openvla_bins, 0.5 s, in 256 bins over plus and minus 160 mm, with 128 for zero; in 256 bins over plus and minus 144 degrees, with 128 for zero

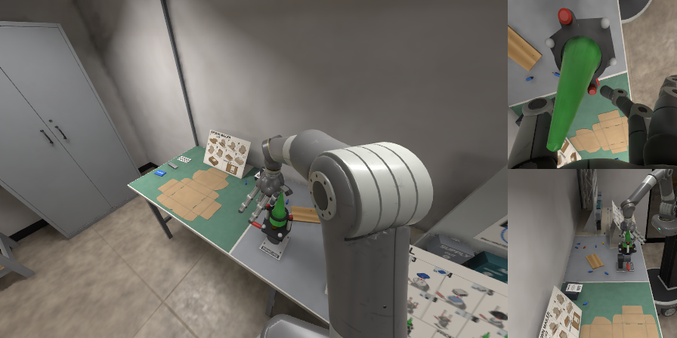R 65 154 756, -4 80 60, -79 34 -51, 26, tips 0 -26 176, 30 119 162, 0 23 178, -30 125 157. Base. Camera 904, 0 -79 -62

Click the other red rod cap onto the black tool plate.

128 128 128 128 128 128 0 128 135 128 128 128 128 128 121 128 128 128 128 128 128 128
